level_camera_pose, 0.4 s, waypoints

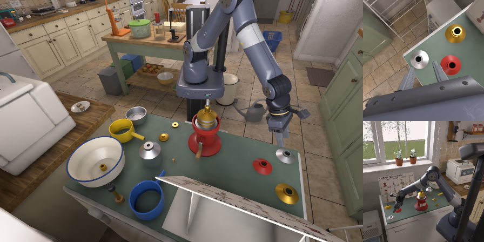R 377 530 427, 32 90 -29, -67 0 -74, 47. Base. Camera 645, -3 69 72, 100 5 0
R594632357532590471433500426047 B500500500

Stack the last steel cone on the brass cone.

R605639354532590471434500425047
